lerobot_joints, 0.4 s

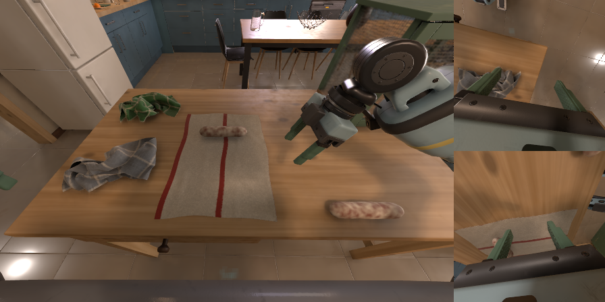R joints 103 45 -51 113 95 -99 -27, 482 -173 902, 0 35 -94, -100 -2 0, 71. L joints 55 115 -15 120 114 -85 22, 359 470 941, 0 0 -100, 0 100 0, 110. Torso joints 295. Base. Head 0 50. Camera 225 0 1192, 64 0 -77, 0 -100 0
{"right_j1.pos": 103.5, "right_j2.pos": 45.1, "right_j3.pos": -51.2, "right_j4.pos": 112.5, "right_j5.pos": 94.8, "right_j6.pos": -99.2, "right_j7.pos": -27.0, "right_grip.pos": 65, "left_j1.pos": 54.8, "left_j2.pos": 114.6, "left_j3.pos": -14.7, "left_j4.pos": 120.2, "left_j5.pos": 113.7, "left_j6.pos": -84.9, "left_j7.pos": 21.6, "left_grip.pos": 100, "t1.pos": 295.5, "forward.pos": 0.0, "left.pos": 0.0, "turn_left.pos": 0.0, "pan.pos": 0.1, "tilt.pos": 49.9}

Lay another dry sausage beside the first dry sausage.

{"right_j1.pos": 98.0, "right_j2.pos": 60.9, "right_j3.pos": -44.1, "right_j4.pos": 122.3, "right_j5.pos": 102.9, "right_j6.pos": -98.7, "right_j7.pos": -31.1, "right_grip.pos": 67, "left_j1.pos": 54.7, "left_j2.pos": 114.7, "left_j3.pos": -14.6, "left_j4.pos": 120.2, "left_j5.pos": 113.6, "left_j6.pos": -84.9, "left_j7.pos": 21.6, "left_grip.pos": 100, "t1.pos": 295.5, "forward.pos": 0.0, "left.pos": -0.1, "turn_left.pos": 0.0, "pan.pos": 0.2, "tilt.pos": 49.9}
